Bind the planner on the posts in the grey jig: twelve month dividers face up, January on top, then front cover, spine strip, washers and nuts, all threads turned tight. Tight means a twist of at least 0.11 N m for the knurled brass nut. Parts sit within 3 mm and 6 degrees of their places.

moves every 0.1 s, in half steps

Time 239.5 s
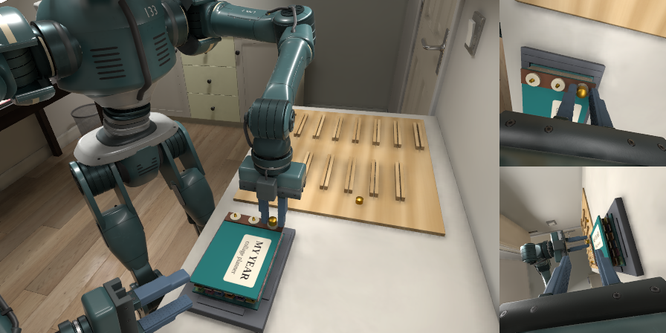C534 R473604327577515563492599487040e388554337 L507614370500600500597500476022e524542441

L500500500500384500500
L500500500500384500500
L500500500500386500500
L500500500501384502500
L500500500501384502500
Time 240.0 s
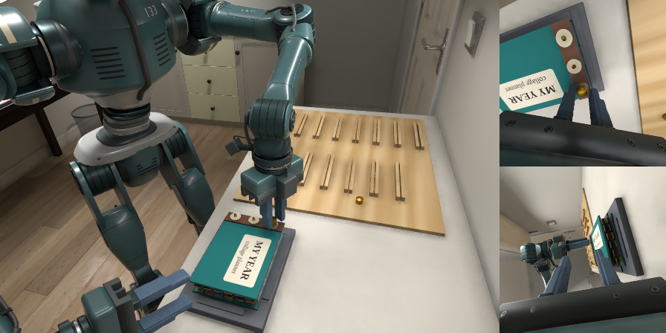C534 R473604327577515563492599487040e388554337 L507614370500600500570500572022e524541441

Re500500500 L500500500500384500500e496488497
L500500500500384500500
L499498498501384502500
L500500500501384502500
L500500500500384500500
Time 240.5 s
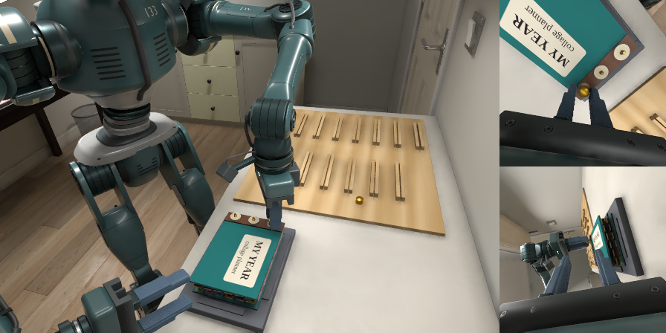C534 R473604327577515563492599487040e388554337 L507614370500600500473500596022e524539441

L498500501500388500500
L500500500501406502500
L500500500501430502478
L500500500500476500500
L500500500500522500500
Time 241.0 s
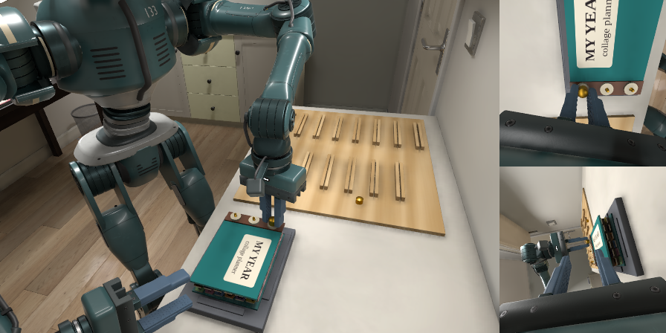C534 R473604327577515563492599487040e388554337 L507614370500600500418500557016e523538440

L502500499500566500500
L502500499500598500500
L502500499499614498500
L502500499499616498500
L502500499499616498500
